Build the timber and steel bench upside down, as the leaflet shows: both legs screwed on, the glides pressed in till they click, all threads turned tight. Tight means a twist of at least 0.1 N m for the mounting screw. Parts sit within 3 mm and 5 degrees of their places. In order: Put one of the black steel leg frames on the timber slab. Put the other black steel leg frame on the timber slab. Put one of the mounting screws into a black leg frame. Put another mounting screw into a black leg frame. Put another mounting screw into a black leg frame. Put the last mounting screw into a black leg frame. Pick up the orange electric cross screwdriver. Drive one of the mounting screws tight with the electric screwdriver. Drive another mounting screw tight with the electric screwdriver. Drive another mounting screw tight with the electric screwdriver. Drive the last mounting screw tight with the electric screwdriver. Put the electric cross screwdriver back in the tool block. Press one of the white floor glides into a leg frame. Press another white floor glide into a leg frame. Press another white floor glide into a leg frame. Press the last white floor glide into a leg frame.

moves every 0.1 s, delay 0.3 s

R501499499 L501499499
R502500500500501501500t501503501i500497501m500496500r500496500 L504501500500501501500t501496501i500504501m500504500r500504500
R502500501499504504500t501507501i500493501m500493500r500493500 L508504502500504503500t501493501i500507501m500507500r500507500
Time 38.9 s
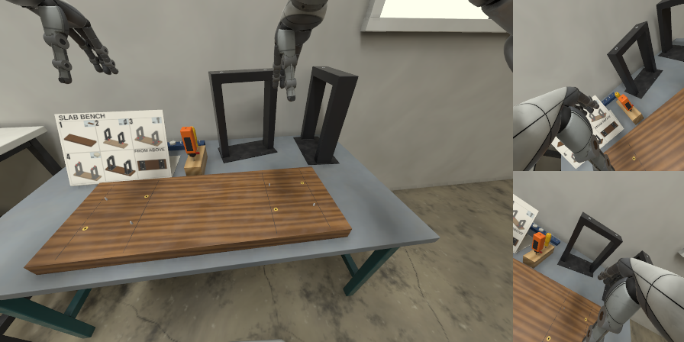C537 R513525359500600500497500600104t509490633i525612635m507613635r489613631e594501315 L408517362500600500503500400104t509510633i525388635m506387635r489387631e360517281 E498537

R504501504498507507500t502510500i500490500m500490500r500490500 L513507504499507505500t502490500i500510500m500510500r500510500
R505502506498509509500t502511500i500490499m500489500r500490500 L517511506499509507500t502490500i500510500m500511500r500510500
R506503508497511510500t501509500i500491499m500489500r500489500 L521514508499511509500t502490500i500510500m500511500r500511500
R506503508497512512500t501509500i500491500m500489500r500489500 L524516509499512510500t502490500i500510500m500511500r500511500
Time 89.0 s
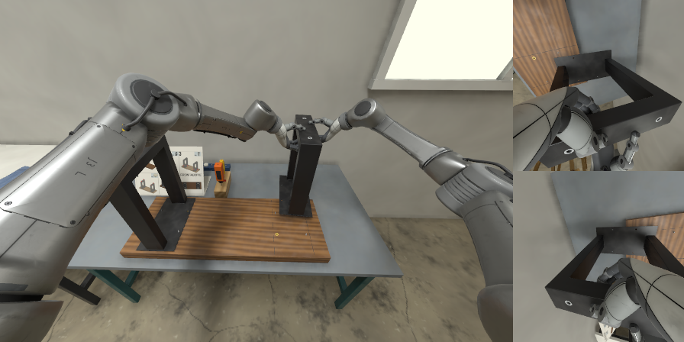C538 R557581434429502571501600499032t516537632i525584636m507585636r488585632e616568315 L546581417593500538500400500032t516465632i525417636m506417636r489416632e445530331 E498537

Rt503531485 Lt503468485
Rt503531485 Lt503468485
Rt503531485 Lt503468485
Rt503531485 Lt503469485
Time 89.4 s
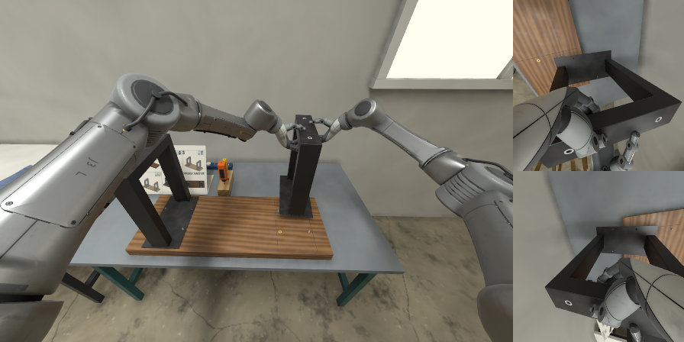C538 R557581434430502571501600499032t516537632i525584636m507585636r489585632e615567315 L546582417593501538501400501032t516465632i525417636m506417636r489416632e444530330 E498537

Rt503531485 Lt503469485
Rt503531485 Lt503468485
Rt503531485 Lt503468485
Rt503531485 Lt503468485
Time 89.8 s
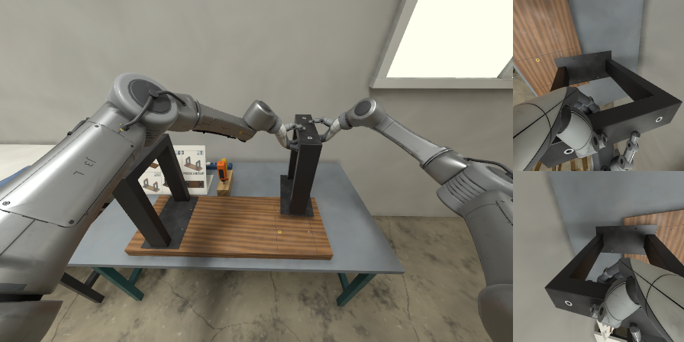C538 R557581434429502571501600499032t516537632i525584636m507585636r489585632e615567315 L545581417593500538500400500032t516465632i525417636m506417636r489416632e443530331 E498537

Rt503531485 Lt503468485
R496491491501499501500t503531485 L498492493t503468485
R495491487t503531485 L497492489t503468485
R495491482501499502500t503531485 L497493483501499498500t503468485
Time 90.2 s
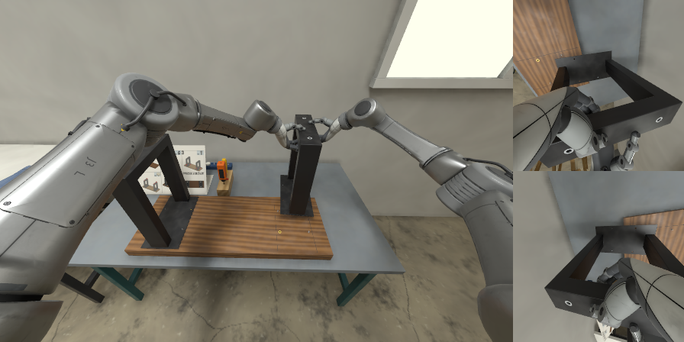C538 R557581434429502571501600499032t516537632i525584636m507585636r489585632e615567314 L545581417593500538500400500032t516465632i525417636m506417636r489416632e443530330 E498537

R495492478500498502500t503531485 L497493479500498498500t503468485
R494492472500497501500t503531485 L497493473500498499500t503468485
R493491467500497501500t503531485r500493499 L496493467500497499500t503468485r500507499
R491492461500497502500t503531485 L495494461500497498500t503468485
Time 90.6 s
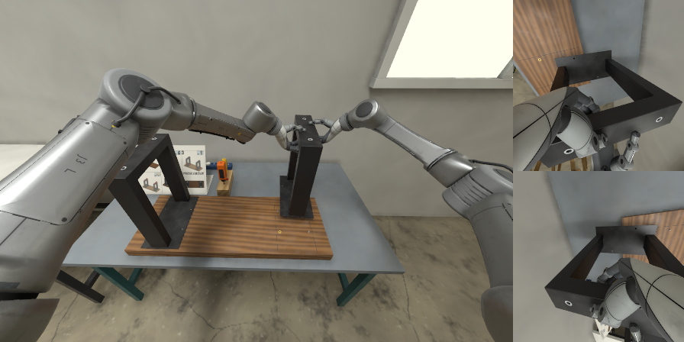C538 R556581429428501570501600499032t516537632i525584636m507585636r489585632e619568312 L545581412592500539500400500032t516465632i525417636m506417636r489416632e439527330 E498537

R490492457501496502500t503531485 L493494457500497498500t503468485
R488492456501496501500t503531485r500494499 L491494455500497499500t503468485
R487493456500496501500t503531485 L490494456500498499500t503468485
R487494460t503531485 L491495460500499499500t503468485
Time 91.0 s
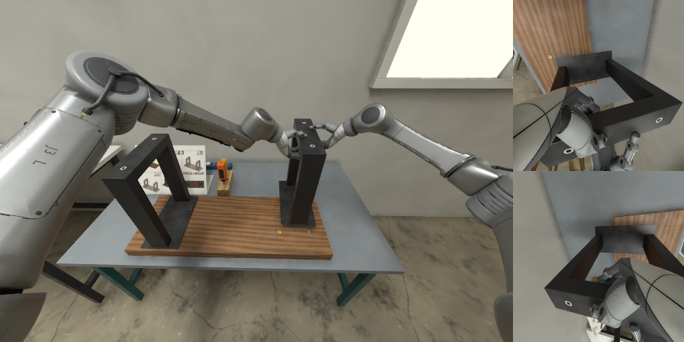C538 R553581415426501567501600500032t516537632i525584636m507585636r489586632e627567304 L543581398590500543500400500031t516465632i525417636m506417636r489416632e430521328 E498537

R488494465t503531485 L491496466500499499500t503468485
R491493471t503530485 L493496472t503468485
R493493476t503530486 L495496477t503468485
R495493482t503530486 L496495483t503468485
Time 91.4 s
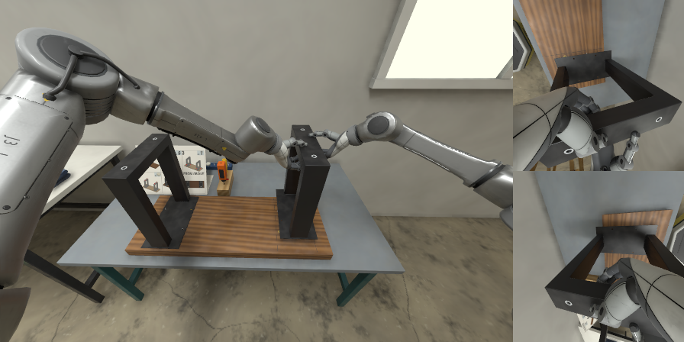C538 R549581400424501565501600499032t517537632i525585636m507585636r489586631e633565296 L539581382589500546500400500031t516465632i525417636m506417636r489416632e424515325 E498537

R495493486t503530486 L497495488t503468485
Rt503530486 L498495493t503468485
R497494494t503530486 Lt503468485
Rt503530486 Lt503468485
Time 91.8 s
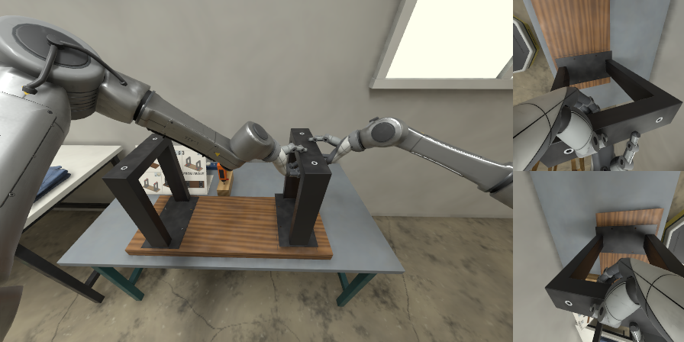C538 R547581393424501565501600499032t517537632i525585636m507585636r489586631e636563293 L537581376589501546501400500031t516465632i525417636m506417636r489416632e422513324 E498537

Rt503530485 Lt503468485
Rt503530485 L500495497t503468485
R498494495t503530485 L500496497t503468485
R498496495t503530486 L499498497t503468485
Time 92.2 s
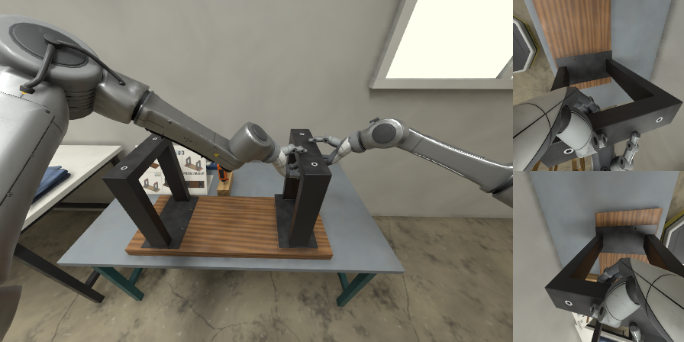C538 R547581393424501564501600499032t517537632i525585636m507585636r489586631e636563292 L537581375589501546501400500031t516465632i525417636m506417636r489416632e421513324 E498537

R497498495t503530486 L499499497t503468485
R497499495t503530486 L499501496t503468485
R497499495t503530485 L499501496t503468485
R498500495t503530485 L499501497t503468485
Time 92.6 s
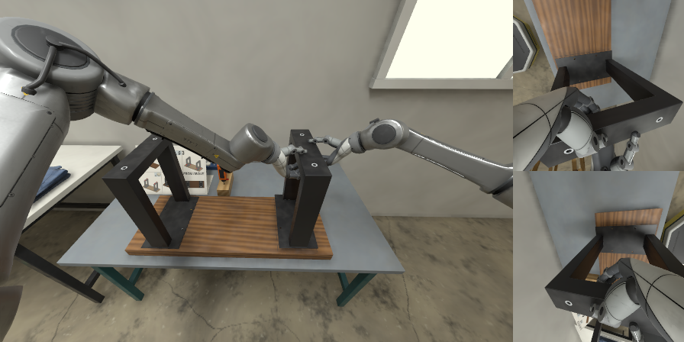C538 R547582393424501564501600500032t517537632i525585636m507585636r489586631e636564292 L537582375589501546501400500031t516465632i525417636m506417636r489416632e421514324 E498537

R498499495t503530486 L499501497t503468485
R498499495t503530486 L499501497t503468485
R498500496t503530486 L500501498t503468485
R498500496t503530485 L500502498t503468485
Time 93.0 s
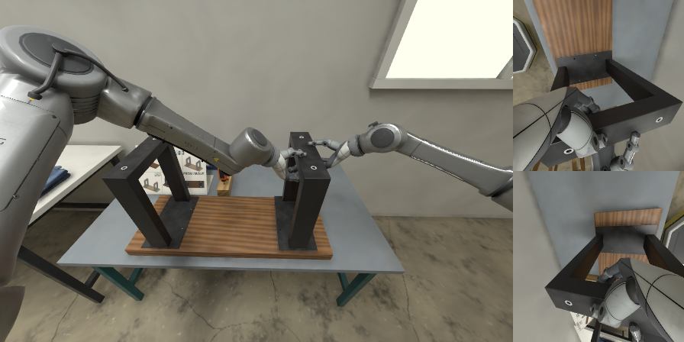C538 R547584392423501564501600499032t517537632i525585636m507585636r489586631e636565292 L537585375589501546501400500031t516465632i525417636m506417636r489416632e421516325 E498537

R498500496t503530485 L499502498t503468485
R498500496t503530486 L499501498t503468485
R497500496t503530486 L499502497t503468485
R497501495t503530485 L499503497t503468485m500519495
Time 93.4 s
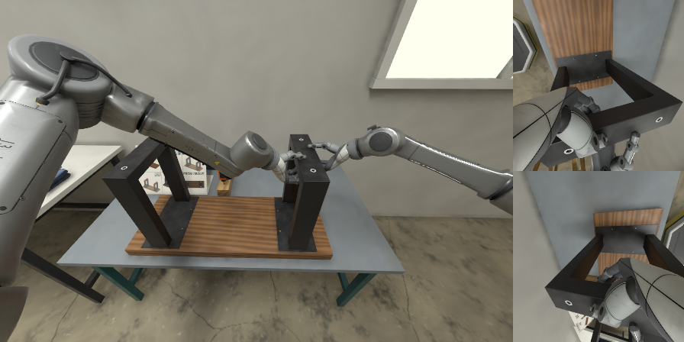C538 R547587392424501564501600500032t517537632i525585636m507585636r489586631e636566291 L537587375589501546500400500031t516465632i525417636m506417636r489416632e421518326 E498537

R497503495t503530485 L499504497t503467484m500518495
R497503495t503531485r500494499 L499505496t504465484i498526493m500516496
R497503494t503532485 L499504496500501499500t504463483
Rt503533484r500495499 Lt504463484m499513496r499504499
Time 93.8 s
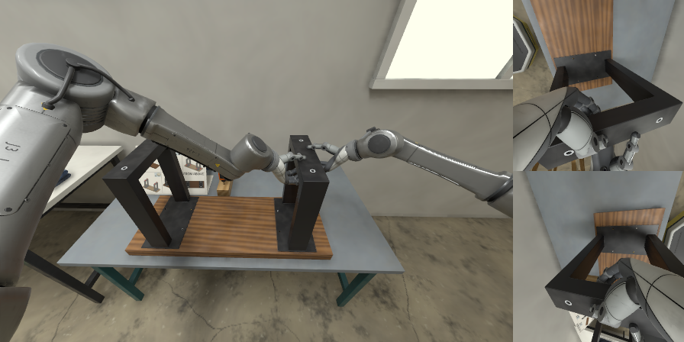C538 R547588393424500565501600500032t516536633i525584636m507584636r489585631e636567292 L537589375589500546500400500032t516468633i525420635m507420636r489419631e421521327 E498537

Rt504533484 Lt505463484i498523494
Rt504533484 Lt505463484
R499495498500500500500t504533484m499482495 L499495498500500499500t505463484r500503500
Rt504533484 Lt505463483
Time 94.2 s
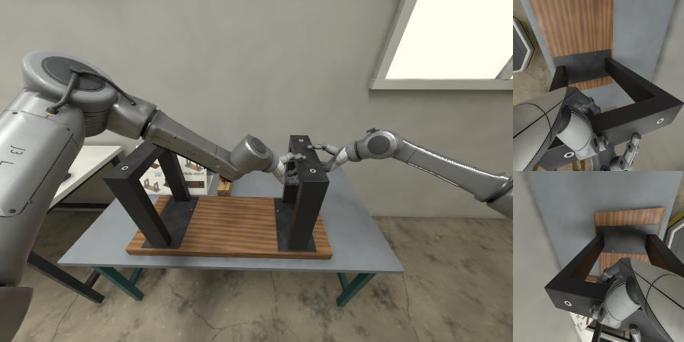C538 R547588393424500565500600500032t516535633i525583636m507583636r489584631e636568292 L537589376589499546499400500032t515470633i525422635m506422635r488421631e420522328 E498537

R498495497t504533484 Lt505462482
Rt503532485m499481495r500494499 Lt505462482i497524493
R498494497t503532485 L499494497500500499500t505462483
Rt503532485 Lt505463483
Rt503532485 Lt505463483
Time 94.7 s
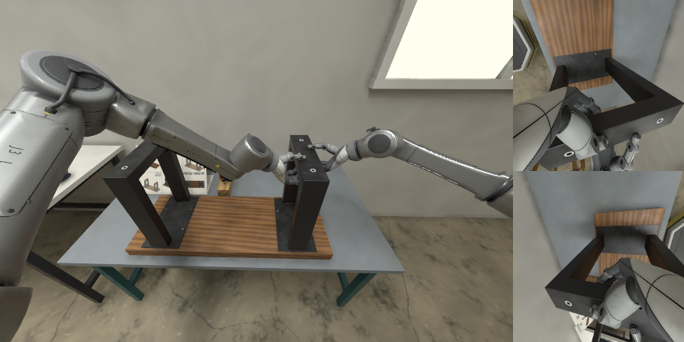C538 R548588393424501565501600500032t516536632i525583636m507584636r489584631e636567292 L537589376589499546499400500032t516468633i526421636m506420636r488419631e420522327 E498537

Rt503531485 Lt505464483
Rt503531485 Lt505464483
R499498497t501517494i499485497m499490498r500497500 L499499497501500499500t502481493i499513497m500508498r500503500
Rt500500501i500499500m500499500r500499500 Lt500501500i500501500m500501500r500501500
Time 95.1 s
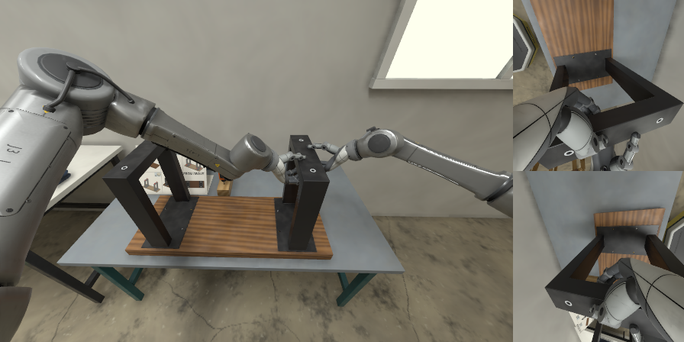C538 R547588393424501565501600500032t516536632i525584636m507584636r489584631e636567292 L537588376589499546499400501032t516467633i525420636m506419636r488418632e420521327 E498537

R498498497500500500500t500499500i500501500m500501500r500501500 Li500499500m500499500r500499500
Lr500499500
R499500498t500498500i499498500m500499500r500499500 Lt500500499i499500500m500499500r500499500
Ri499498500r500499500 Lt500501500i499500500r500499500
Rt499494500i499501500m500502499r500503500 Lt499505500i500496500m500496500r500495500
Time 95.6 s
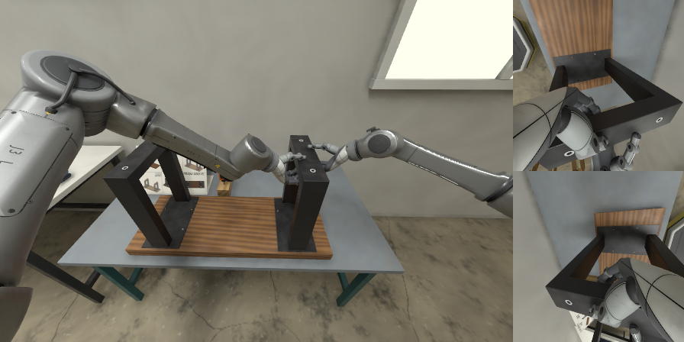C538 R548587394424500565501600501036t516535633i525588636m507588637r489587631e636567293 L537588376589498546498400500036t515469633i525417636m506417636r488417632e420522328 E498537

Rt498486501i500504500m499505499r500507500 Lt498513501i500493499m500492499r500492500
Rt497481501i500508499m499508498r500512499 Lt497515501i501491499m500490499r500490499
Rt497484501i500507499m499506499r500508500 Lt498513501i500493500r500492499
Ri500503499m500501499r500502500 Li500497500m500497500r500496500
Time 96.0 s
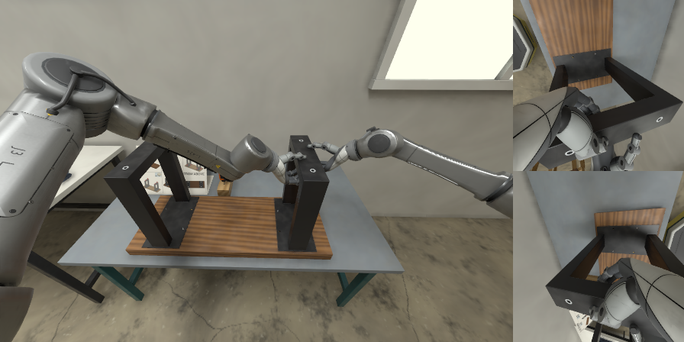C537 R548587394424500565501600501042t516531633i525589636m507589636r489589631e636568293 L538588376589498546498400500041t515472633i524415636m506414636r488414632e420523329 E498537

Rt499496500i500498500m500498500r500498500 Lt499504500i500501500m500501500r501500500
R500501497i500497500m500497500r500497500 L497501498500500501500i500503500m500502500r500502500
R501505494t500499500i500497500m500497500r500497500 L494505496500500502500t500501500m500503500r500503500
R505505492500499500500i500497500m500497500r500497500 L490505494m500503500r500503500
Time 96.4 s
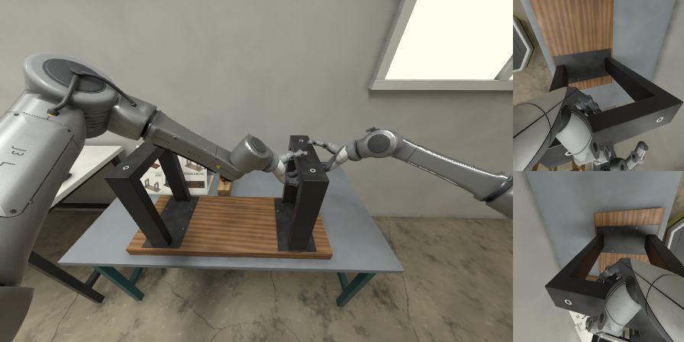C537 R548588394424500565501600500066t512513634i525596635m506595635r489598631e636568293 L538589376589498546498400500064t512487634i525407635m506406635r488405631e420523329 E498537

R511502492i500497500m500497500r500497500 L485502494m500502500r500503500
R519499491r500497500 L477499493
R527499488r500497500 L468498492
R532496486500499499500 L459498490500501500500
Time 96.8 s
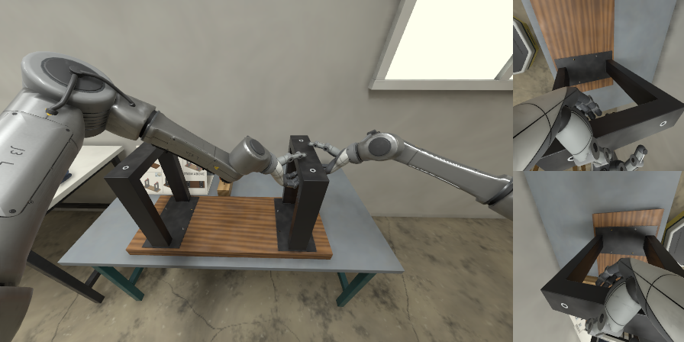C537 R550590392423500564501600500063t512512634i525592635m506592635r489594631e638568290 L535591375589500546500400500063t512488634i525410636m506410635r489408631e418523328 E498537

R533494486500498497500 L451498488500502500500
R525489489501495492500r500499500 L447498487500504500500
R513483493501492488500 L446498487500505500500
R505479497501490485500 L445498488500507501500
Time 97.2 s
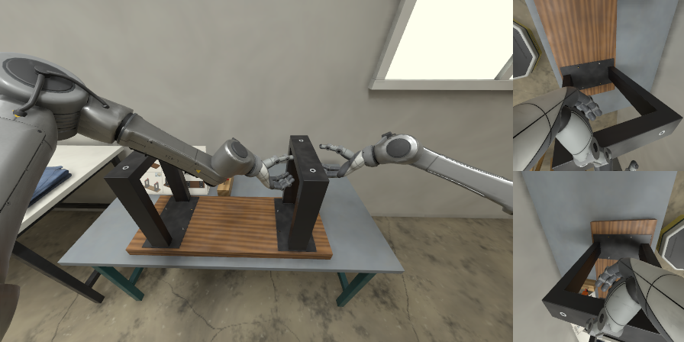C537 R562589387423502563502600500062t512512634i525590635m506590635r489591631e644566280 L520590372589500545500400500062t512488634i525410636m506410635r489410631e402523323 E498537

R503478498501490484500 L446498488500508501500
R503478498501490484500 L447496488500507501500
R503478497502490484500 L447494487500507501500
R503478497501490484500 L447492487500508501500
